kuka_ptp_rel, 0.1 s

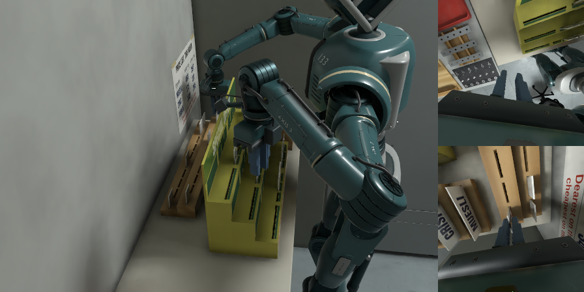R joints 85 45 -105 82 89 -72 123, 519 -276 90, 0 0 -100, 100 9 0, 7. L joints 94 102 -58 135 116 -115 -167, 221 383 350, 0 0 -100, -43 -90 0, 20. Torso joints 491. Base. Camera 68 1135 922, 25 -79 -56, -96 -27 -6

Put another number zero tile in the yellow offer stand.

R: GRIP(0.0)
